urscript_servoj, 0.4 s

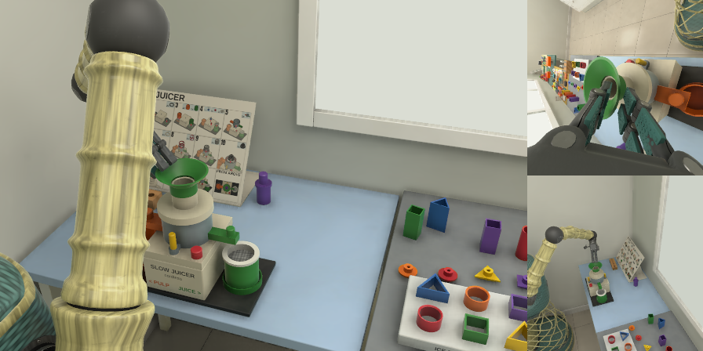R joints 147 -4 39 96 -44 -98 63, 639 -26 298, -13 -72 -68, 12 67 -73, 23. Torso joints 504. Base. Camera -293 -594 926, 80 28 -53, 32 -95 -1
servoj([2.5659, -0.0727, 0.6806, 1.6756, -0.7640, -1.7168, 1.1004])
rq_move(203)
set_torso([0.504])
set_base([0.000, 0.000, 0.0000])

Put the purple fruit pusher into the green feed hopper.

servoj([2.5298, -0.0652, 0.6948, 1.5476, -0.7641, -1.7440, 1.0410])
set_base([0.000, 0.000, -0.0001])
